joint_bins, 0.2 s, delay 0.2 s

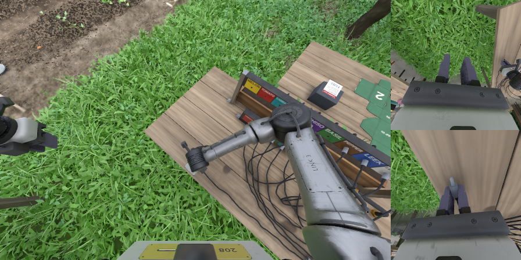R joints 72 13 -120 114 58 -69 67, 302 -6 40, 0 0 -100, 72 -70 0, 12. L joints 107 94 -100 128 93 -96 55, 330 451 334, 0 0 -100, 34 -94 0, 25. Torso joints 418. Base. Head 0 69. Camera 216 0 741, 36 0 -93, 0 -100 0

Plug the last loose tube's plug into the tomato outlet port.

127 143 133 127 129 129 140 1 128 128 128 128 128 128 128 68 128 128 128 128 128 128
